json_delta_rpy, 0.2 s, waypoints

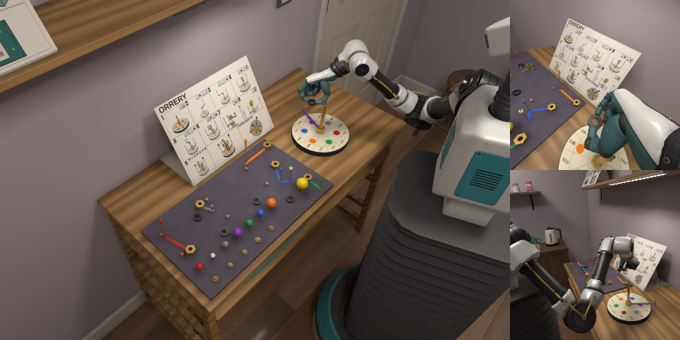R 488 -272 993, 0 37 -93, 100 -1 0, 13, tips 18 27 106, 17 65 108, 6 44 66, -10 42 59, -22 40 53. Base. Camera 244 841 1902, 25 -62 -75, -92 -38 0

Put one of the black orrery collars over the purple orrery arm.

{"arm": {"position": {"x": 0.0, "y": 0.0, "z": -0.1}, "rotation": {"roll": -0.1, "pitch": 0.1, "yaw": 0.0}, "grip": 0.09, "thumb": {"thumb_x": -0.3, "thumb_y": 1.9, "thumb_z": -1.6}, "index": {"index_x": 1.0, "index_y": -4.6, "index_z": -1.7}, "middle": {"middle_x": 0.0, "middle_y": 0.5, "middle_z": -0.5}, "ring": {"ring_x": -0.1, "ring_y": 0.2, "ring_z": -0.5}, "little": {"little_x": 0.2, "little_y": 0.0, "little_z": -0.2}}, "base": {"forward": -7.4, "left": 2.7, "turn_left": -3.6}}
